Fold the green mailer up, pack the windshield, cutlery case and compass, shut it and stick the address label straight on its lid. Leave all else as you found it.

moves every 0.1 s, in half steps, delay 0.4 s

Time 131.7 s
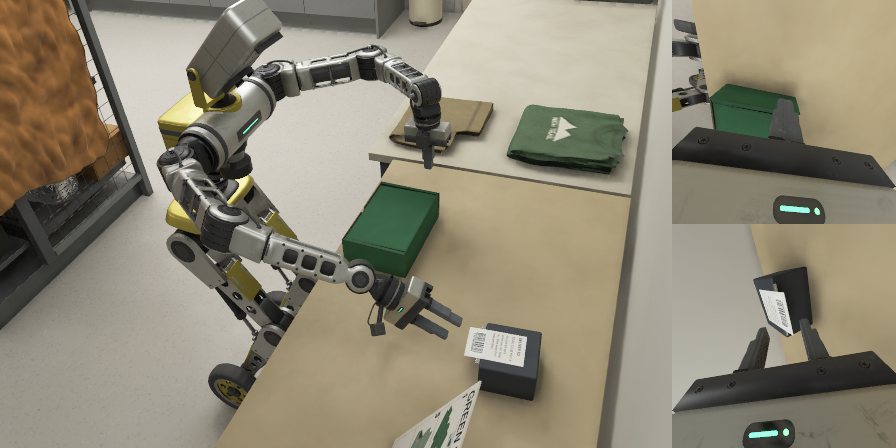C539 R539748459582550472453586516044e428697491 L543742592503600498590497456000e512696659

R535520489
R521518491
R509508494
hold
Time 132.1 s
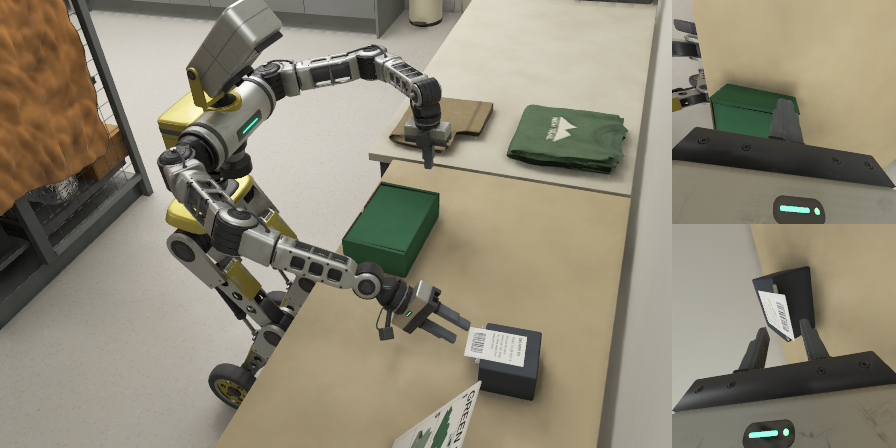C539 R545751456582550472453587516044e436707496 L543742592503600498590497456000e512695659

hold
R500500500500500500460
R500500500500500500460
R500500500500500500460
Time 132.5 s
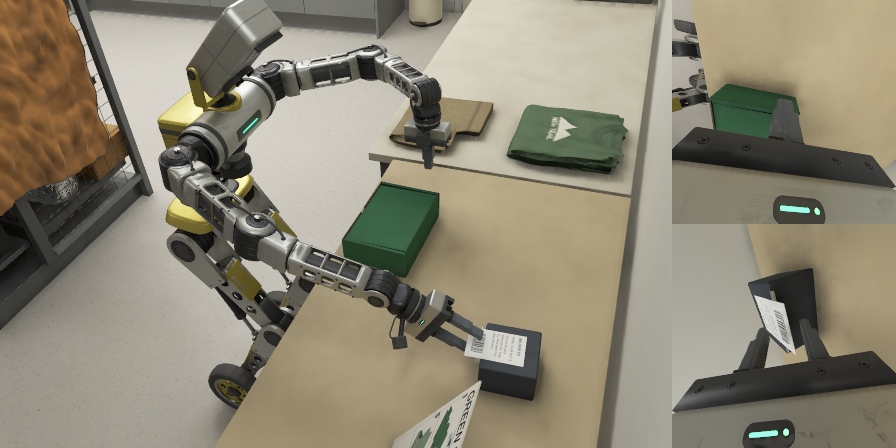C539 R549754455582550472453587516044e440712500 L543742592503600498590497456000e512695659

R500500500500500500489
R497518500
R497506500
R497490500
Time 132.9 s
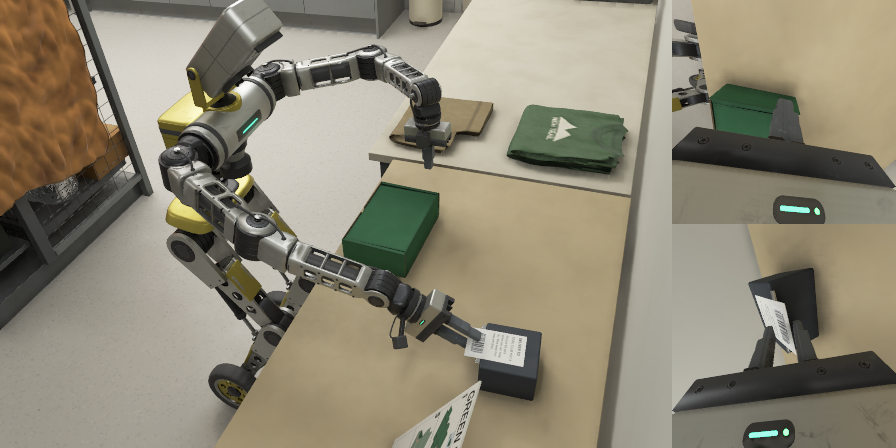C539 R550754455583549472454587516003e440711500 L543742592503600498590497456000e512695659

R493462502
R490434503
R484430505
R482430507
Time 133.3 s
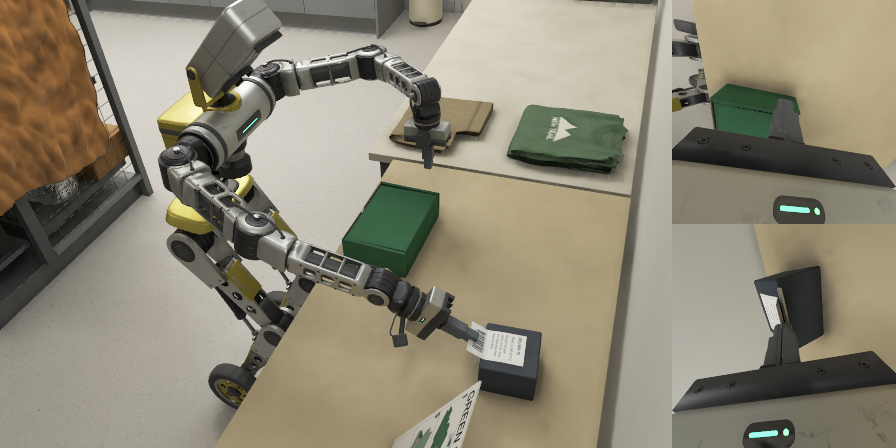C539 R550752455583549472454587516000e440710500 L543742592503600498590497456000e512696659

R484440508
R486450505
R493472502
R497492500
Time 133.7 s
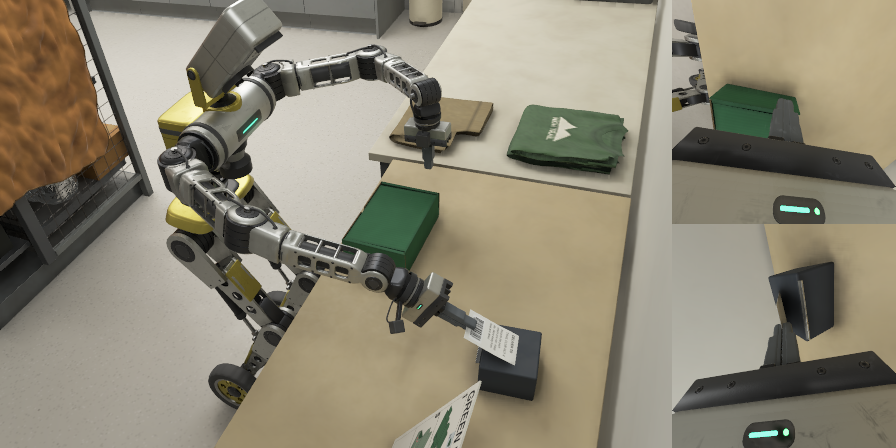C539 R547739455582549472453587516000e435699495 L543742592503600498590497456000e512695659

hold
hold
R494498525
R487498552
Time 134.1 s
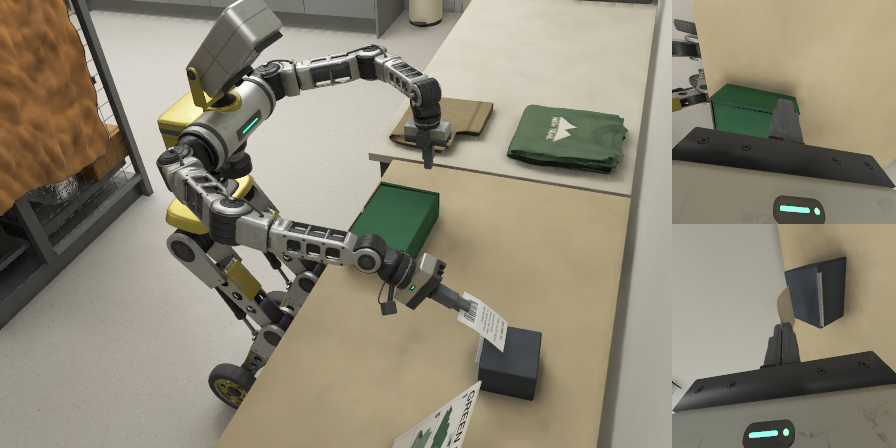C539 R545731456582550472453587516000e432695494 L543742592503600498590497456000e512695659

R481498570500502500500
R478500578502504501500
R475498586502506501500
R474494593500506500500
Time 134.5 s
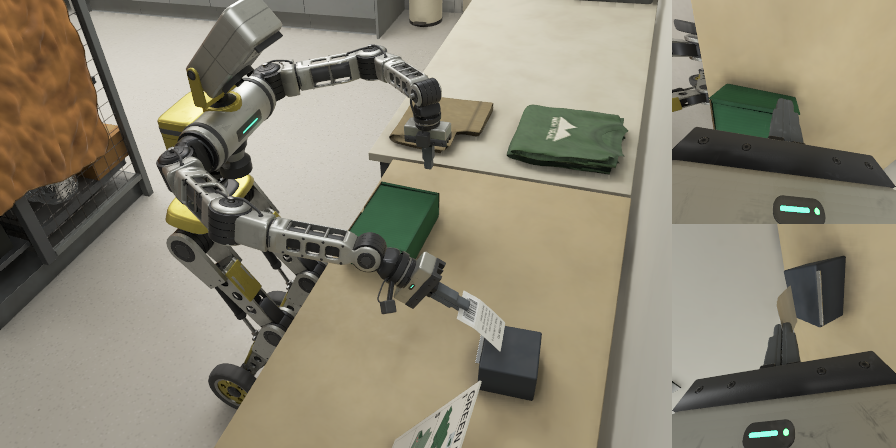C539 R544731460582550472453587516000e429691493 L543742592503600498590497456000e512695659

R474494600
R473494602500504500500
R471496600500506500500
R473496602500506500500
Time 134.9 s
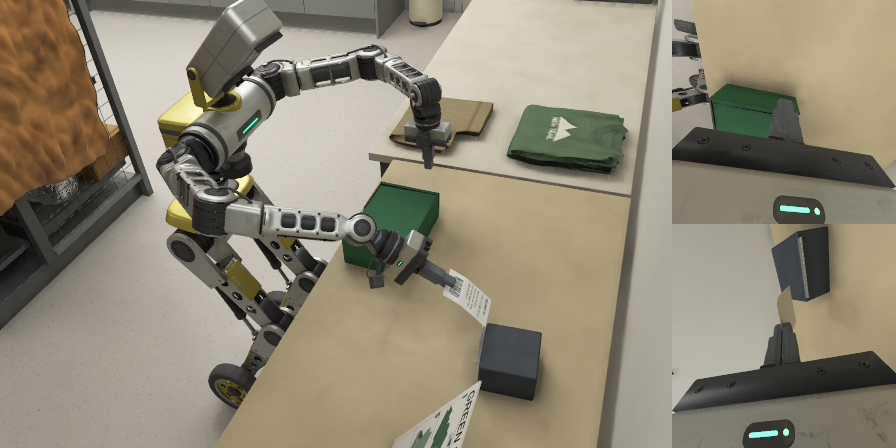C539 R540730475581550470453586517000e425686491 L543742592503600498590497456000e512695659

R473498602500504500500
R473498602500504500500
R474500600502504501500e537482527
R474502600502504501500e543472536
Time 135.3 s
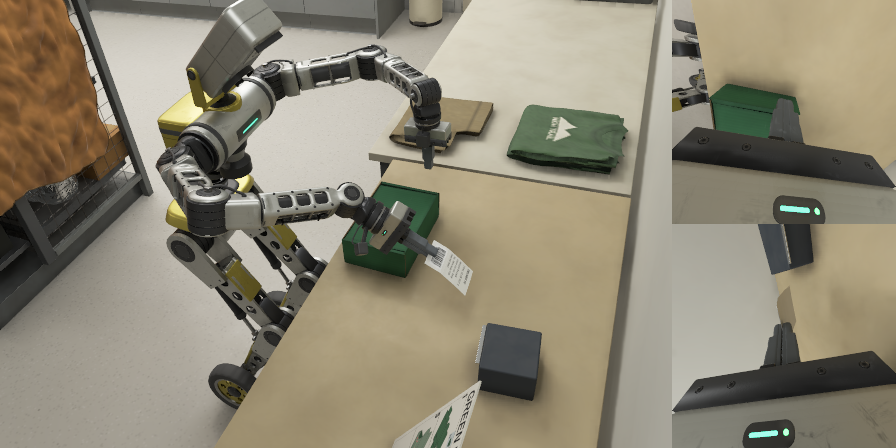C539 R533729499580550466454587519000e424685491 L543742592503600498590497456000e512695659

R471502600500504500500e547478541
R471506600500504500500e551488545
R471508600e553492549
R470510599
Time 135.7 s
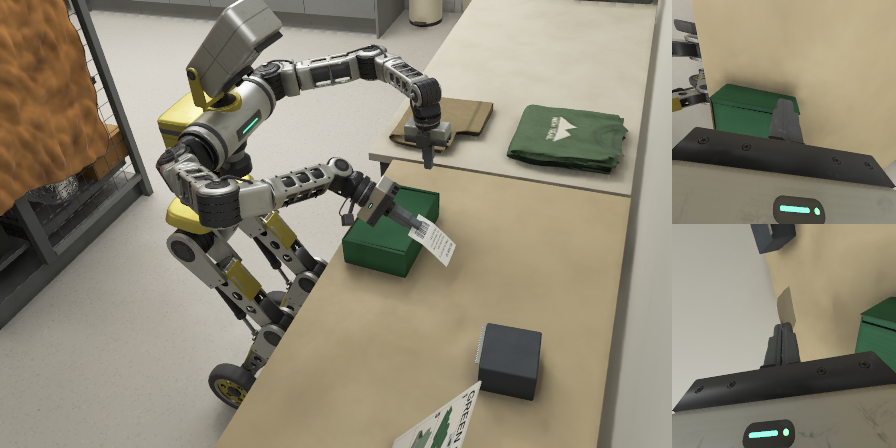C539 R528728519579550464455587520000e429683495 L543742592503600498590497456000e512695659

R462522589 L492500487
R453542572 L477502464
R451554551 L462502437
R459554529 L448502418
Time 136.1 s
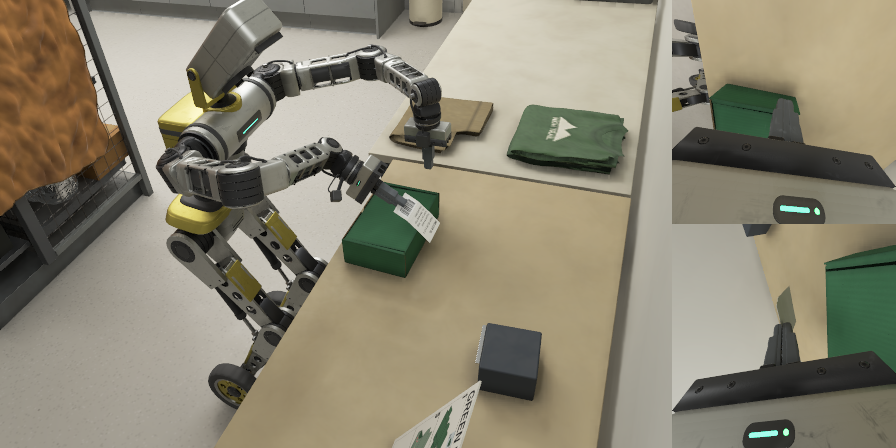C539 R520729543578550462455587522000e443679507 L543742592503600498590497456000e512695659

R470550518 L441500408
R477548511 L441500405
R484540508 L439506406500498500500
R486534505 L438516408
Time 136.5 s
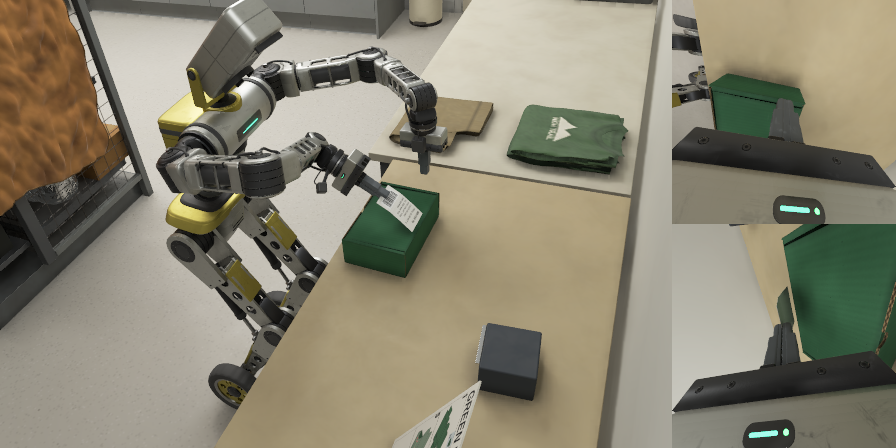C539 R510738557578550462455587522000e450684514 L537742583503600498590497456000e512695649

R492524504e507508508 L446530428
R497512500 L459544461
L478546486
L492534497
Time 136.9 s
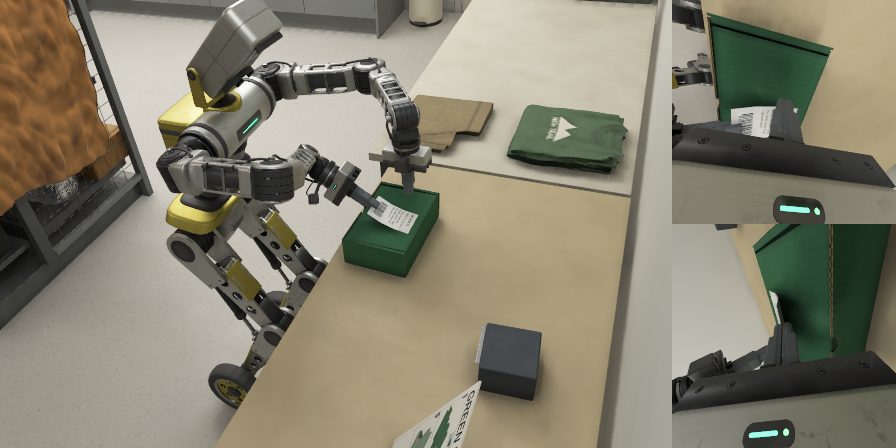C539 R506747559578550462455587522000e453689516 L526742565503600498590497456000e509695635

L498522499
L500518500
L500512500
L500512500
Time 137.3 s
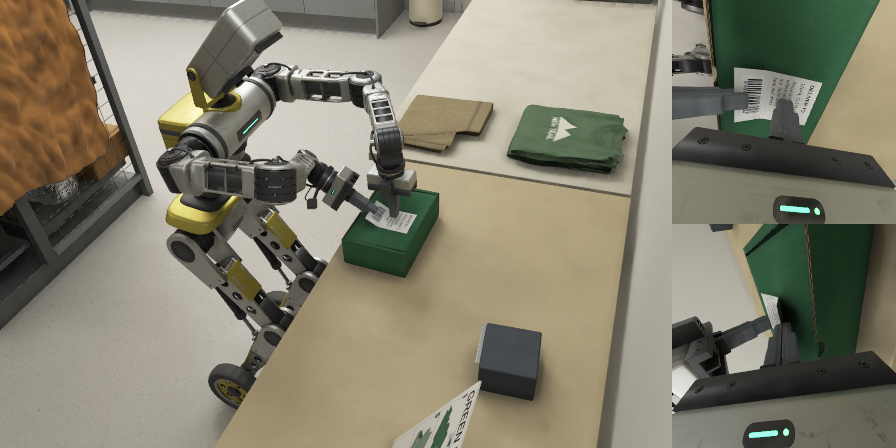C539 R505750560578550462455587522000e454690517 L516751554503600499590497456000e506700627

hold
hold
R500496500500500500514
R499494502 L500512500
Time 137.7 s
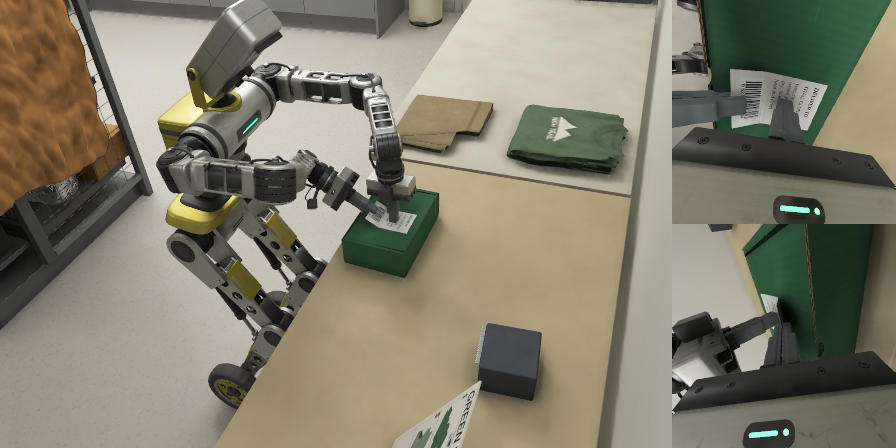C539 R505750560578550462455587522000e454690517 L516753554503600498590497456000e506700627

R489496505500500500500
R481492509
R468484504502500504500 L502504501
R460478491504500508500 L502494501
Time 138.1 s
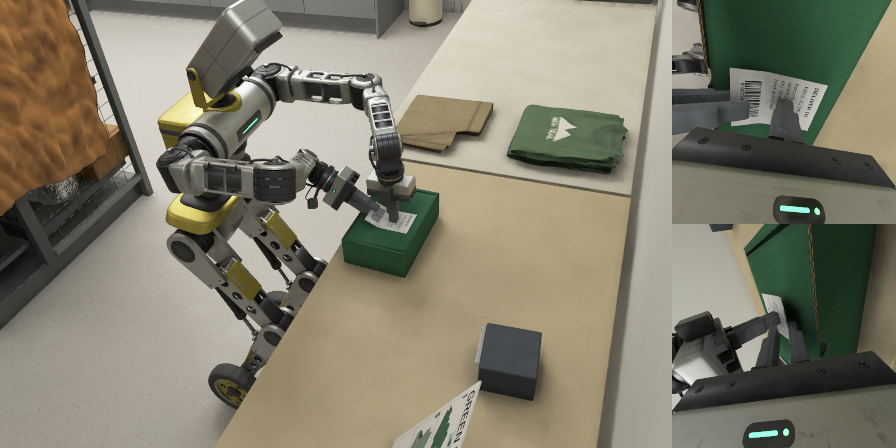C539 R506750560578550462455587522014e454690516 L516753554503600498590497456000e506700627

R459480458508500516500 L499490502
R464484427511500523500 L496486502500500500540
R468486408513500527500 L493492502500500500540
R472488406513500527540 L493498502500500500540
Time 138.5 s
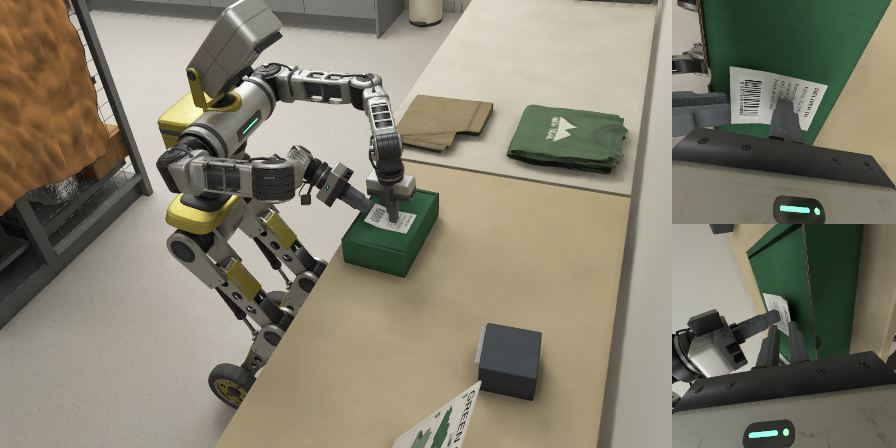C539 R499747560577553463453585523014e452688514 L516753554502600499590497456000e506700627

R477488406513500527540 L495504504500500500540
R479486406513500527531e387492448 L498510503500500500540
R481486404513500527500e397496462 L500514500500500500540
R481488407511500525500 L500516500500500500532
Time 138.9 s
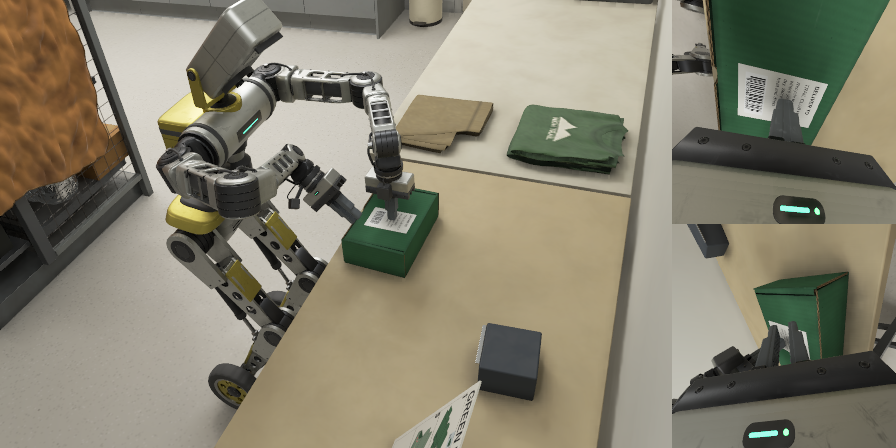C539 R492743542565569469438573530029e430683495 L515751555503600498590497456000e506699627

R483490421507500518500 L500516500
R488492442 L500516500
R495496469
R500500490 L500518500
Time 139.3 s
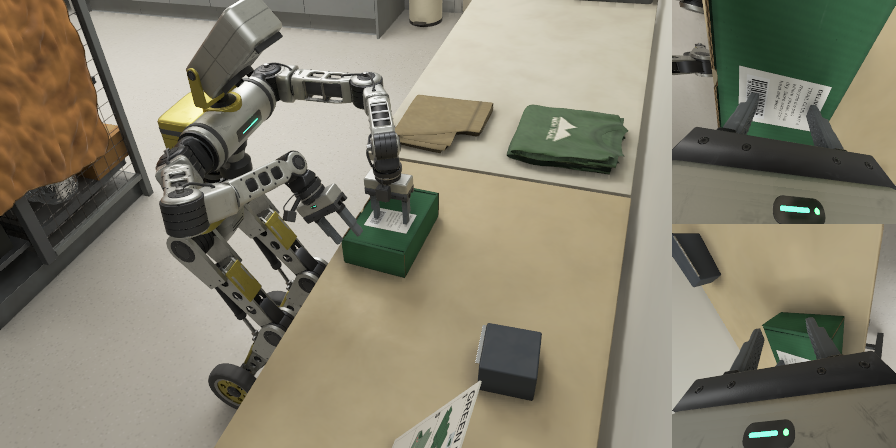C539 R488740521551583476425556536060e408683486 L515754555503600498590497457071e506701628

R501502498
hold
L500514500
L500494503
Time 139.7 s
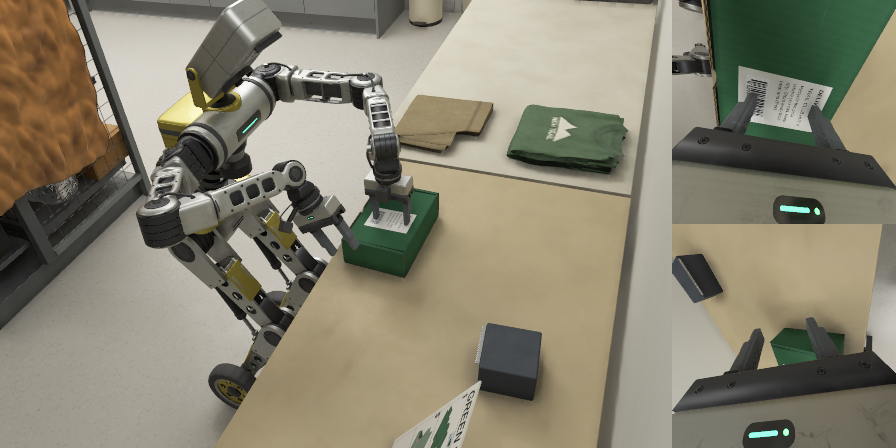C539 R486739514548585477424553537060e401685484 L515754555503600498590497457071e506701628

L503470510
L509446531
L514442555
L520458574
L523474584
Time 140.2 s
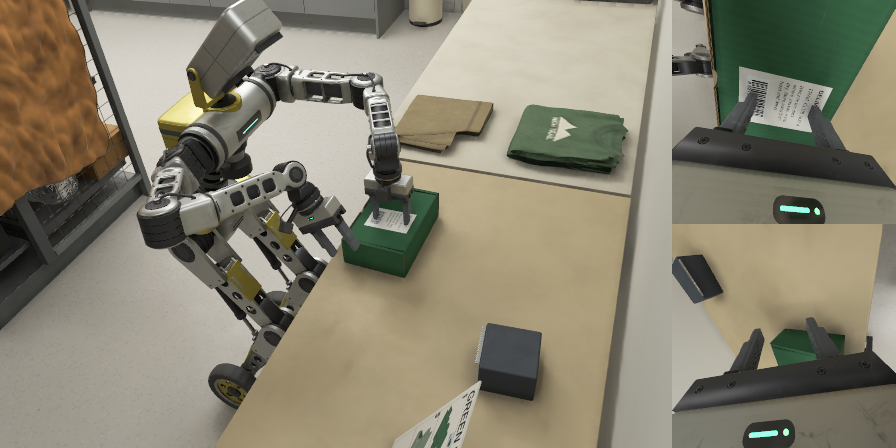C539 R486740513548585477424553537060e401685484 L515753555502600499590497456071e506700628

L524482586
R500500500 L525484588e509486583
L525486588e504492582
L524484589e500498582
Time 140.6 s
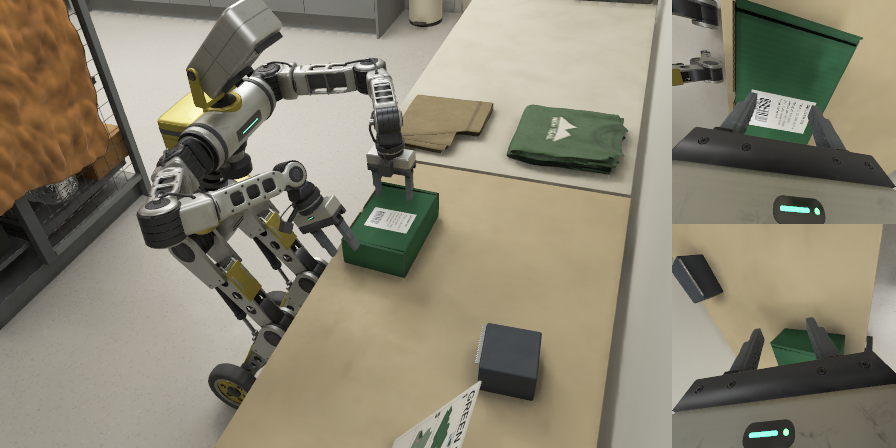C539 R486739514548585477424553537060e401685484 L518742568503600498590497457071e510695638

L522486588e494498582
L523484584
L518488570
L514490552
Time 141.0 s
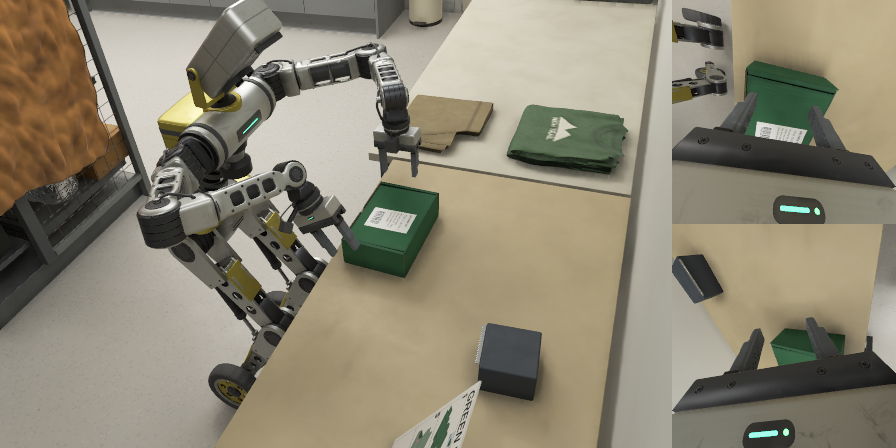C539 R486739513548585477424553537060e401685484 L524739587503600498590496457071e512694657

L509494529
hold
hold
hold
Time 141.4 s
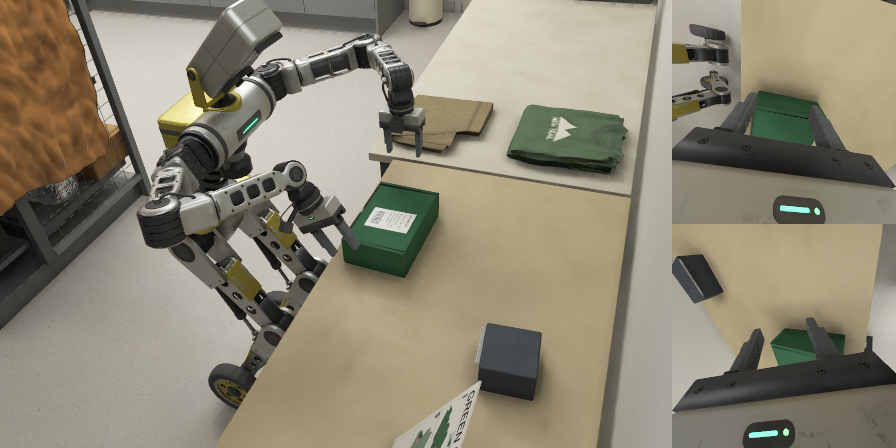C539 R486739514548585477424553537060e401685484 L528736605503600498590497456071e510693675

hold
hold
hold
hold
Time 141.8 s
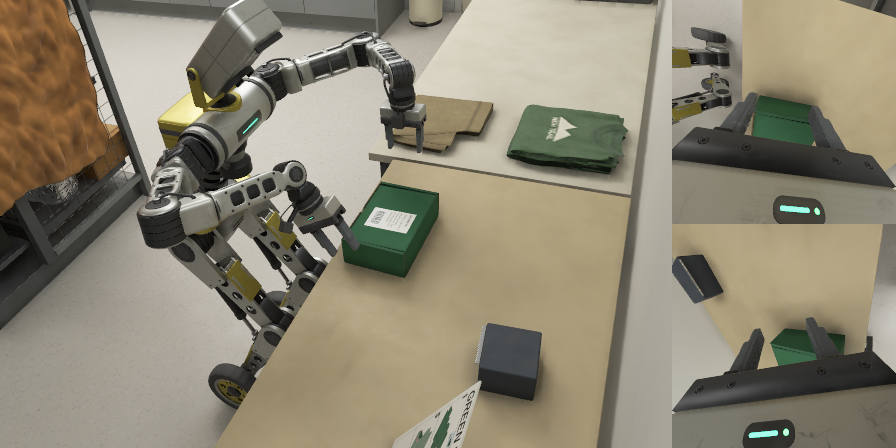C539 R486739513548585477424553537060e401685484 L529735606503600498590497456071e509693676

hold
hold
hold
hold
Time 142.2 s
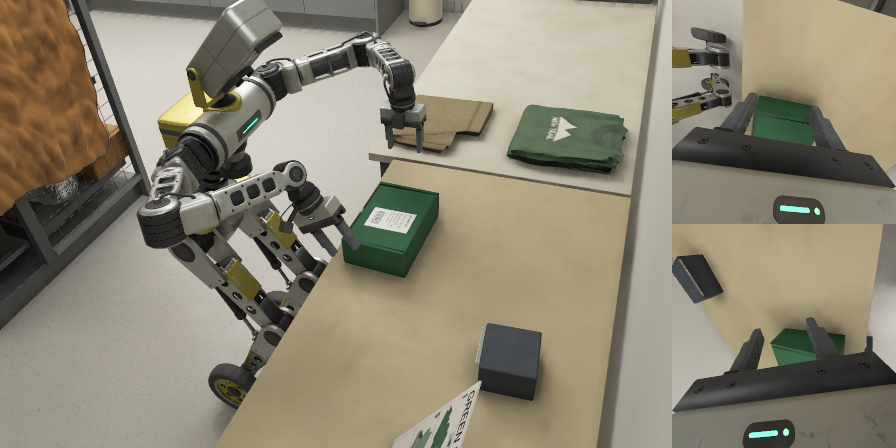C539 R486739514548585477424553537060e401685484 L529735606503600498590497457071e509693676

hold
hold
hold
hold
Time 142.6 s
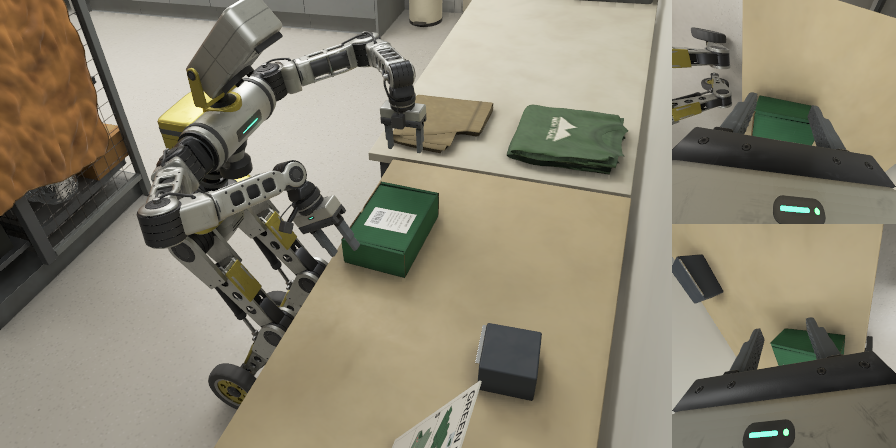C539 R486739514548585477424553537060e401685484 L529735606503600498590497457071e509693676

done
